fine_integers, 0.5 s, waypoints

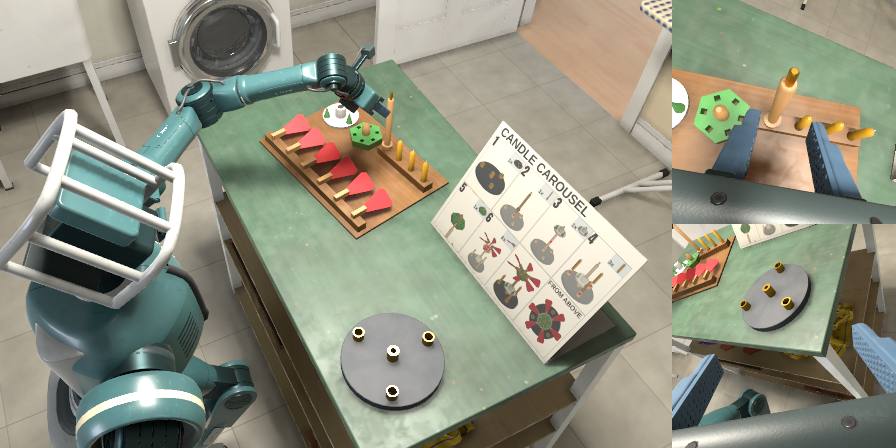R 318 -363 215, 57 65 -50, 58 -75 -31, 110. L 640 455 193, 60 22 -77, 35 -94 1, 40. Base. Camera 224 -644 1180, 17 61 -77, 96 -27 0
31771,-36299,21514,-22475,-5466,-10996,11000,63957,45489,19325,-28090,-5099,-10126,4028,0,0,0

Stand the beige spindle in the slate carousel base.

31758,-36280,21520,-22474,-5468,-10999,11000,67914,47300,14105,-27977,-4888,-10189,4028,1,-2,0
